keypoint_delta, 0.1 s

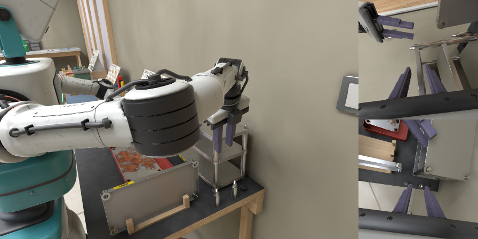R 123 342 597, 4 95 32, 86 -19 48, 34. L 56 354 736, 97 -2 -24, 3 100 1, 42. Base. Camera 582, -2 38 92, 100 5 0

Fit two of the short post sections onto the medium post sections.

R491550511498503470499511471 L487498489491507477495507479 B500500500
